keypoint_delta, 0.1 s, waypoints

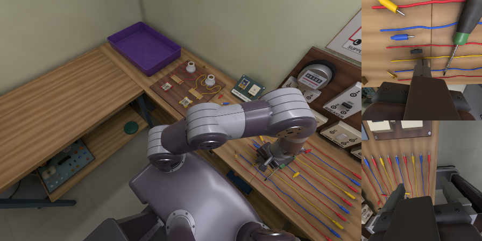R 588 559 -85, 1 100 1, -62 1 -79, 94. L 377 715 172, 0 100 0, 52 0 -86, 3. Base. Camera 730, 0 88 48, 100 0 0

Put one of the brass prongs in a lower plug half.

R500500501498500499500499497 L449463542504501509496501489 B500500500
